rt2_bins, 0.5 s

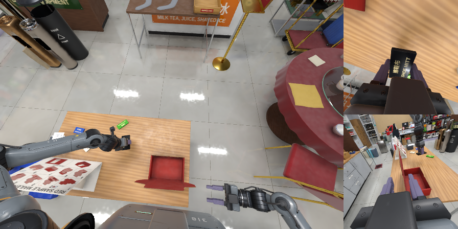R 86 -187 1108, -3 96 -26, 100 4 0, 42. L 295 337 938, 14 -3 -99, -24 97 -6, 56. Base. Head 6 69. Camera 216 6 1768, 36 4 -93, 10 -100 0

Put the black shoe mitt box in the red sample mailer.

0 128 128 128 128 128 128 140 96 36 128 122 129 110 139 128 128 128 128 128
